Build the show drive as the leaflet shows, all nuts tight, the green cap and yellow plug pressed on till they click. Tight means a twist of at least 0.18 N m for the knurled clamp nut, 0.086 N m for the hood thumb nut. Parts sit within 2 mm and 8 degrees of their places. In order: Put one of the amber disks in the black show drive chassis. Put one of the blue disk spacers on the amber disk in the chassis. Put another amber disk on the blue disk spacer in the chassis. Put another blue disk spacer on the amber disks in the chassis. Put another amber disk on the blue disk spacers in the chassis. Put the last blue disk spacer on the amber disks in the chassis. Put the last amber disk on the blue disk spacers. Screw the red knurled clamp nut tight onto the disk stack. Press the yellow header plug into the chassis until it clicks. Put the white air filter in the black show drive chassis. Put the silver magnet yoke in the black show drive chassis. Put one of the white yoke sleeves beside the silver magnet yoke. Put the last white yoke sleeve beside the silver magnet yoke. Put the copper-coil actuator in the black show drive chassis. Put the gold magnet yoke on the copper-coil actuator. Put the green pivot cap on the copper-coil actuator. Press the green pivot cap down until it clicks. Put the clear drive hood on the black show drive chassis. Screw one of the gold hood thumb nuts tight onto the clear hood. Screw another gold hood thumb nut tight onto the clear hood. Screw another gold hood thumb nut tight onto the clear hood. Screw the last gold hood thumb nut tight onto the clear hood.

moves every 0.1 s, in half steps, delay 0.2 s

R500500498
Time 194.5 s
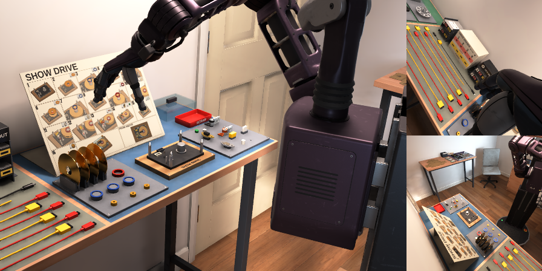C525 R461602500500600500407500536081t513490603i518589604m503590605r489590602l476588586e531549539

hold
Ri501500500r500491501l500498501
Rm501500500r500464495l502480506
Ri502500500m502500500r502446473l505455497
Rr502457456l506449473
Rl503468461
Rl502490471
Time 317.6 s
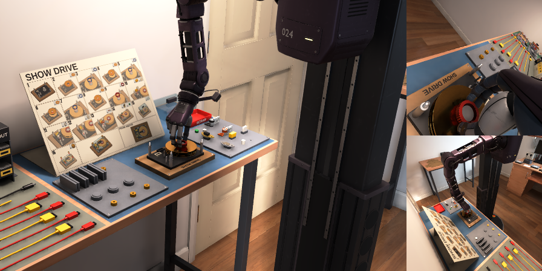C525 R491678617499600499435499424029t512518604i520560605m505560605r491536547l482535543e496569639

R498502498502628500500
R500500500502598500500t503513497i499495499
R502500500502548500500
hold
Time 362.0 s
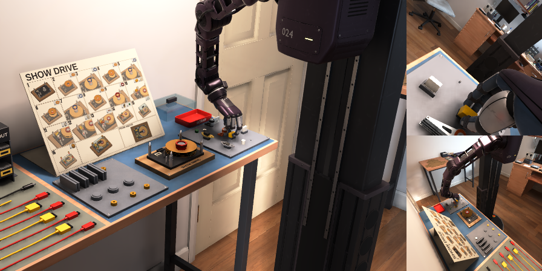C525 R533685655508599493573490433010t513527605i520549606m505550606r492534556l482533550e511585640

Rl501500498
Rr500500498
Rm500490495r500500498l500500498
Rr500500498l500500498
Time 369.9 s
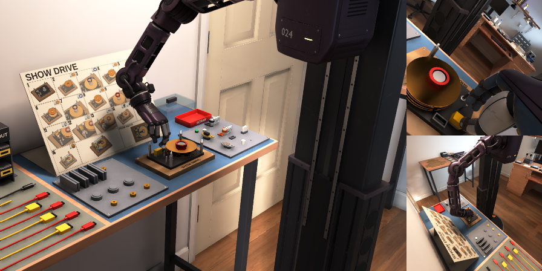C525 R475674609507600494575490435017t513525604i520555605m505554605r492534555l482533550e487577629

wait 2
Rt500496501i500505502m500497498
Rt499486502i498516502m499487488
Rt500474501i496526501m499484474
Rt500471498i496528497m500487465
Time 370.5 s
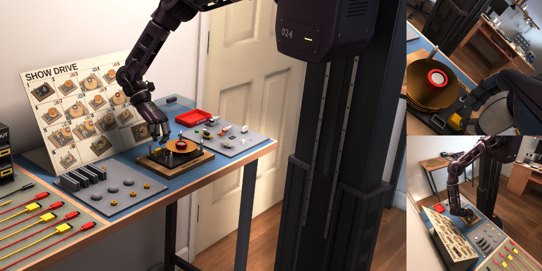C525 R475673609507600494575490434020t513523605i520558606m505552604r492534555l482533550e487577629

Rt500478497i494519496m501495471
Rm501500485
Rm500500494
hold
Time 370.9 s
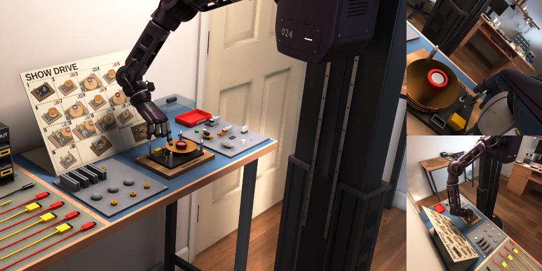C525 R475673609507600493575490434057t513492604i514587605m505536566r492534555l482533550e487577629

R504498500t500509501i500495501
R516486510t500511501i500488501
R532478524502500502500t500514501i500487501
R556480544t500512500i500487500
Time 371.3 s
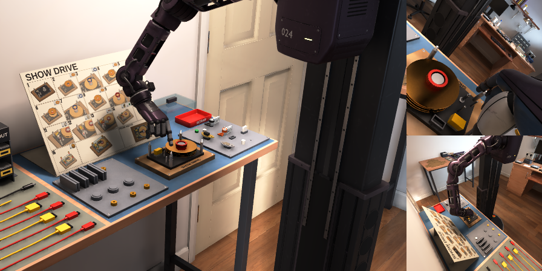C525 R475673609507600493575490434054t512495604i513586605m505536563r492534555l482533550e488577629

R576490560502498502500t500512500i500487500
R588496568502498502500t500512500i500487500
R590500570502500504500t500512500i500488500
R590500570502500504500t500509500i500488500
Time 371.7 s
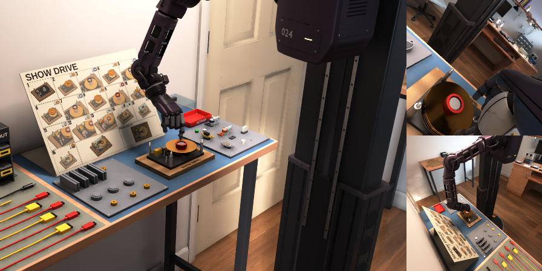C525 R487670619506600495575492435030t512510605i513568605m505536563r492534555l482533550e489568634

R588498570t500508500i500493500
R588498570502498502500t500503500i500495500
R590498570504498502500t500504500i500497500
R590500570t500503499i500496499
